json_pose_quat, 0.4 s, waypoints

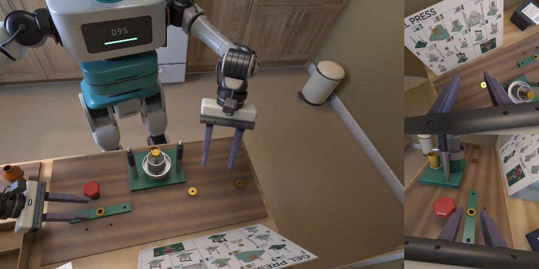R 497 -257 77, 17 77 -62, 98 -22 0, 42. L 605 115 299, 37 -22 -91, -51 -86 0, 58. Base. Camera 840 -124 860, -48 35 -81, 44 89 12
{"right": {"position": [0.497, -0.257, 0.077], "rotation": [0.275, -0.702, -0.562, -0.341], "gripper": 0.042}, "left": {"position": [0.605, 0.115, 0.299], "rotation": [0.058, 0.942, -0.257, 0.210], "gripper": 0.058}, "base": [0.000, 0.000, 0.000]}

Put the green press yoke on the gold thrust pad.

{"right": {"position": [0.498, -0.259, 0.068], "rotation": [0.277, -0.699, -0.565, -0.340], "gripper": 0.045}, "left": {"position": [0.605, 0.115, 0.300]}}
